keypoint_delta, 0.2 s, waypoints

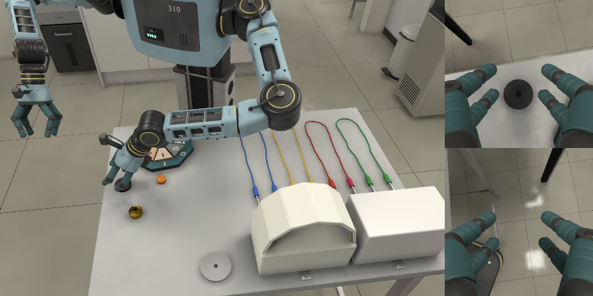R -529 676 735, -1 83 -56, -100 0 2, 52, tips 19 -34 131, 19 34 131, -19 34 131, -19 -34 131. L -301 740 627, -58 81 4, 7 0 100, 51, tips 19 34 131, 19 -34 131, -19 -34 131, -19 34 131. Base. Camera 786, -1 71 70, 100 1 0

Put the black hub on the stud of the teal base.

R500501500504499499495498499t500500500i500501500m500499500r500500500 L500507499500500505500500496t500502501i500498500m500498500r500501501 B500500500
